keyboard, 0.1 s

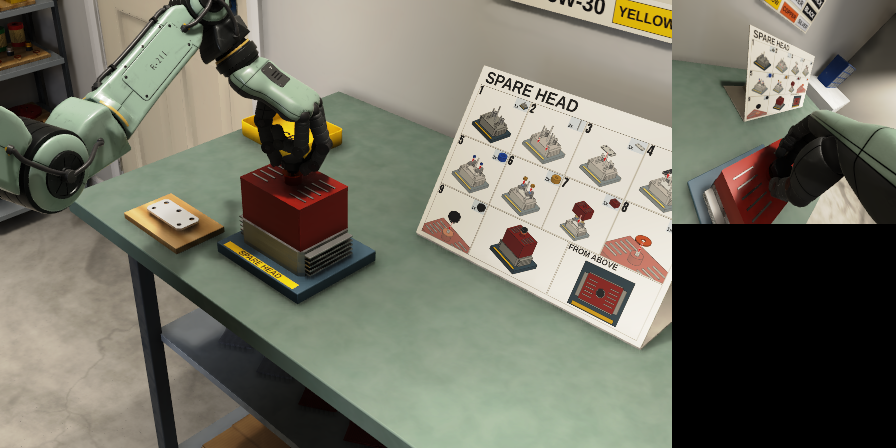R -68 601 1155, 0 100 1, 95 0 -31, 31, tips 20 30 148, 31 81 150, 8 81 150, -14 48 79. Base. Camera 785, 0 53 85, 100 0 0

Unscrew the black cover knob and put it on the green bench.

> e1 x5 middle 0 1 -1
